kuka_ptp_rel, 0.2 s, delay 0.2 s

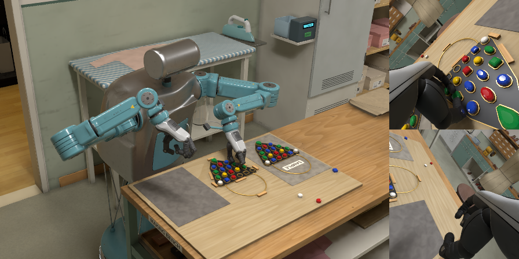R joints 145 76 -88 129 97 -87 44, 449 -288 1027, 0 0 -100, 98 20 0, 21, tips 17 21 107, 17 72 108, 6 44 74. L joints 103 31 -86 135 51 -90 84, 458 49 837, 1 0 -100, -95 30 -1, 5, tips 18 -31 107, 18 -59 108, 6 -45 63. Torso joints 139. Base. Camera 1322 -1333 1842, -54 70 -46, 79 62 1

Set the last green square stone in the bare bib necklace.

R: GRIP(21.3)
L: PTP_REL {A1 0.15, A2 -0.02, A3 0.18, A4 0.03, A5 0.26, A6 -0.11, A7 -0.02}
L: GRIP(6.6)
L: SET_thumb({thumb_x 0.4, thumb_y 3.9, thumb_z 1.5})
L: SET_index({index_x -1.0, index_y -5.0, index_z 1.6})
